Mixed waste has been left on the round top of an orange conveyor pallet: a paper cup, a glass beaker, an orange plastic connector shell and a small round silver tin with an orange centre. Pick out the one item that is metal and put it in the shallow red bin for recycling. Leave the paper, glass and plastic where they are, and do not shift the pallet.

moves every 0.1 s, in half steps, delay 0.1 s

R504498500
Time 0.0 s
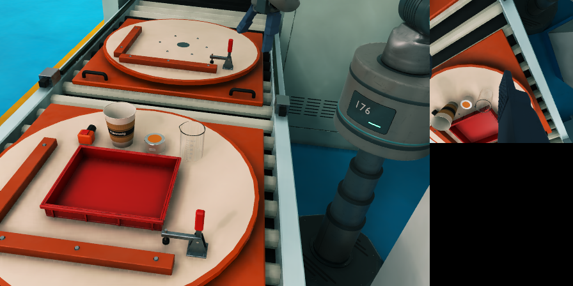C536 R542601495500600500564500423090e615475507

R491502493500502500500
R473510484498506502500
R446522469498512504500
R425534457496520504500
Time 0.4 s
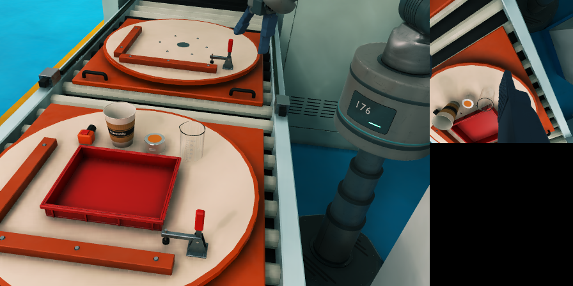C536 R537603493499600500560500420090e610477506

R410540448496524506500
R406544448495528508500
R408546448495530510500
R408546448495532510500
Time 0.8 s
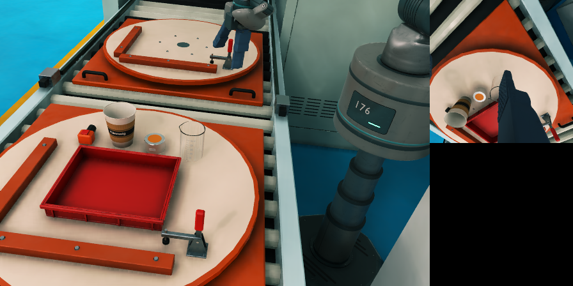C536 R515614481494600497542500409090e594488500

R408548448497532512500
R407550450497534512500
R409552450497534512500
R409554450497532512500
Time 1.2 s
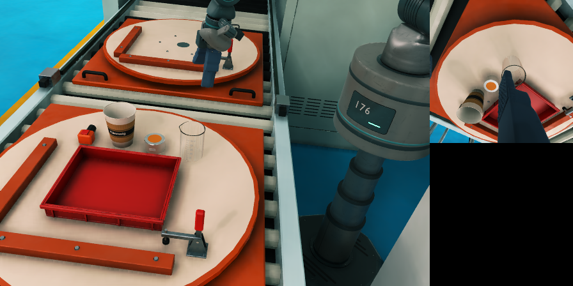C536 R496625471487599498520500402090e581502494

R411556452497530512500
R413558452499528512500
R419560455499524510500
R425562459499518508500
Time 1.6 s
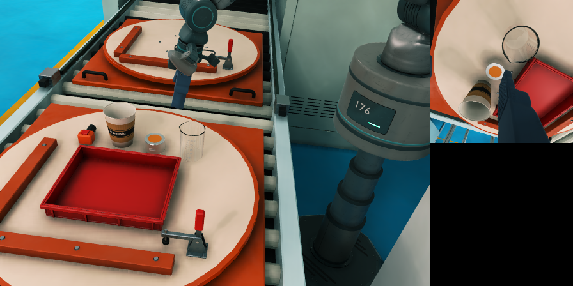C536 R478637462481598500502500400090e570521487

R438562466498510506500
R454558475
R473550484
R488544493
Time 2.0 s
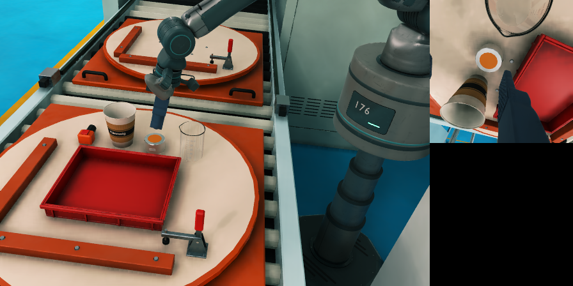C536 R469649457480598500499500400090e564540484

R496530496
hold
R502498500
hold
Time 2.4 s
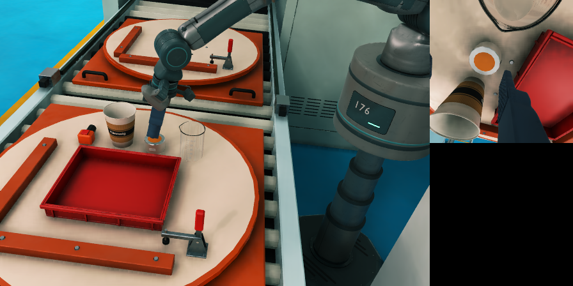C536 R469652457479598500499500400090e563544483

hold
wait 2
R506496500
R508494501
hold
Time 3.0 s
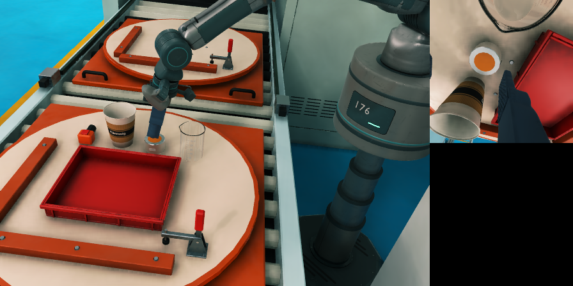C536 R469652457479598500499500400090e563543483

hold
hold
R498514496
R494532494
R496546494
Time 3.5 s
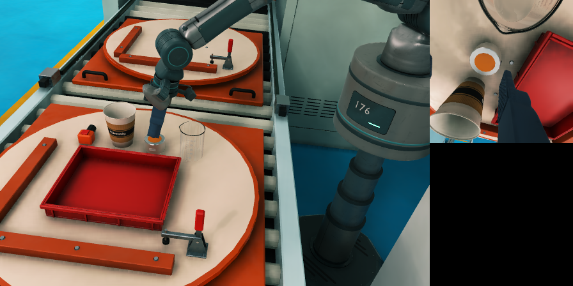C536 R469654457479598500499500400090e562547483

R496542496
R500536498
R502530502
R503526508
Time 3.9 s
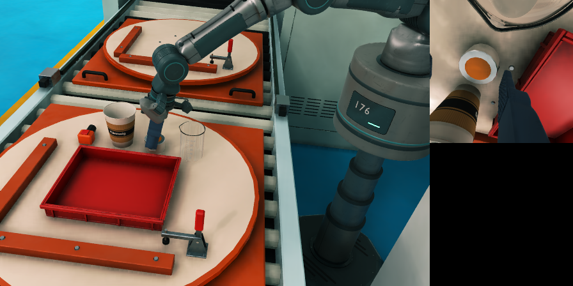C536 R467664456480598500499500400090e561555483

R503522512
R503512510
hold
hold
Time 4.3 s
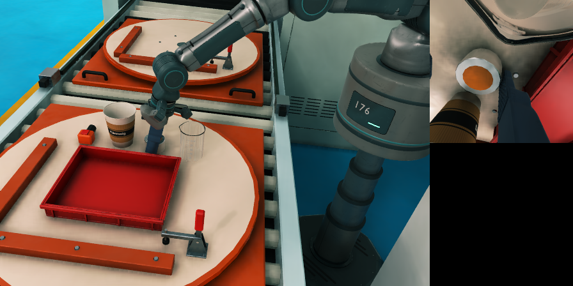C536 R467667458479598500499500400090e560557483

R506496500
hold
hold
R504496500500500500460
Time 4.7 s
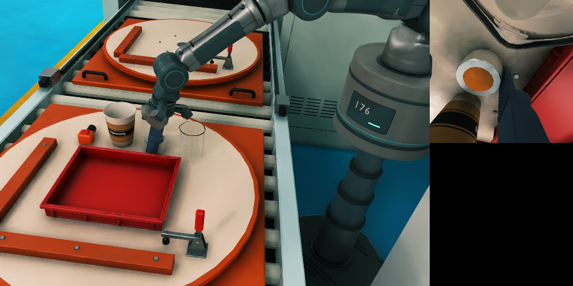C536 R467667458479598500499500400090e560557483

R504496500500500500460
R504496500500500502460
R504496500500500502460
R504496500500500500460
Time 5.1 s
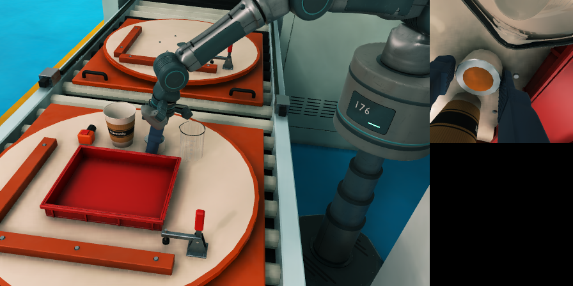C536 R467667458479598500499500400060e560556483

R504498502500500500490
R504484502500500500490
R504462500500500500490
R505434488500494502500
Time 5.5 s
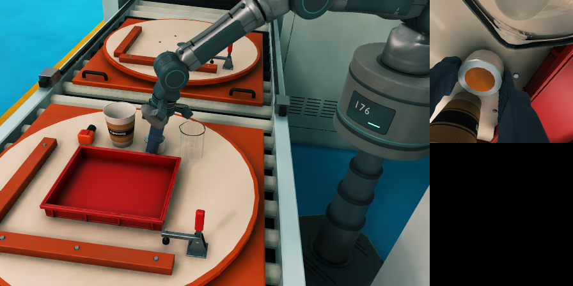C536 R467665458479598500499500400059e561554483

R506414472500482506500
R508422445501472510500
R507448419499466514500
R508478401497462514500
